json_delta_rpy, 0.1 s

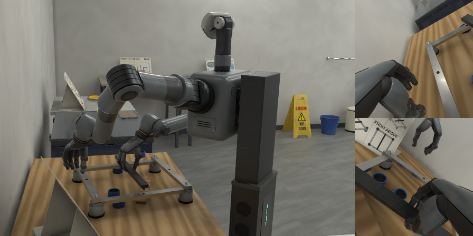R 429 89 107, -6 6 -100, 55 84 2, 24, tips 17 27 123, 25 68 124, 6 68 124, -14 67 121. L 495 334 165, 0 1 -100, -95 30 0, 44, tips 17 -17 124, 26 -77 125, 6 -77 125, -15 -77 121. Base. Camera -602 1421 712, 50 -84 -22, -86 -52 3

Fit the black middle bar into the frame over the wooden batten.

{"right": {"position": {"x": 0.4, "y": -0.3, "z": -1.9}, "grip": 0.09}}
